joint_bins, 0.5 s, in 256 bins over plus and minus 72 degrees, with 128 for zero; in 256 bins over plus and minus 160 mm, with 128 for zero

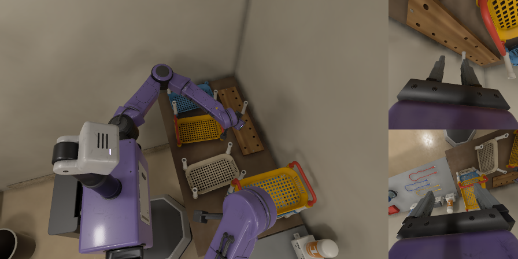R joints 155 36 67 89 16 -142 107, 390 -166 1398, 0 0 -100, 0 100 0, 94. L joints 93 60 74 104 -101 -87 115, 587 347 999, 45 33 -83, -59 81 0, 40. Torso joints 834. Base. Camera 292 -225 2051, 5 47 -88, 99 -15 -2

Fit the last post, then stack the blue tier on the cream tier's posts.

128 128 128 128 128 128 128 255 125 117 130 81 142 137 110 108 128 128 128 128
